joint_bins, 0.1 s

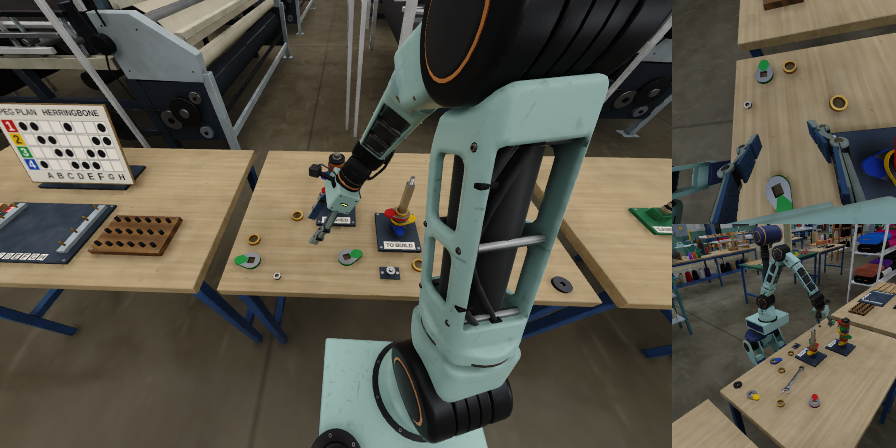R joints -16 20 -5 121 45 48 -121, 397 222 966, -8 49 -87, 99 16 0, 80. Torso joints 357. Base. Camera -4 139 1487, 62 3 -78, 5 -100 0

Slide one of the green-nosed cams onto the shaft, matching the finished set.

120 132 135 128 132 118 134 149 128 128 128 128
